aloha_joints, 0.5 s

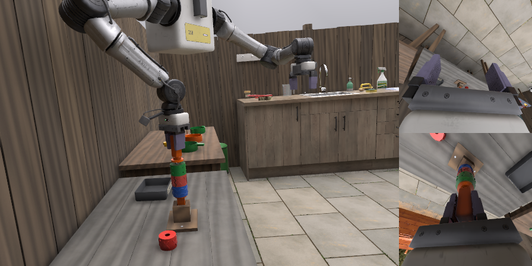R joints 39 80 -100 120 42 -47 -16, 223 -416 987, 0 0 -100, -97 23 0, 25. L joints 45 41 -59 105 59 -95 115, 485 210 1126, 1 -3 -100, 88 -47 2, 94. Torso joints 620. Base. Camera 780 -1154 1188, -52 83 -18, 85 52 -7
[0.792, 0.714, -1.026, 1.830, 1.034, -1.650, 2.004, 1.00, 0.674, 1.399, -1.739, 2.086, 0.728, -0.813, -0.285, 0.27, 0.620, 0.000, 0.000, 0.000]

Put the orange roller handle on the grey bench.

[0.792, 0.714, -1.026, 1.829, 1.034, -1.650, 2.004, 1.00, 0.737, 1.397, -1.810, 2.087, 0.725, -0.803, -1.336, 0.00, 0.620, 0.000, 0.000, 0.000]
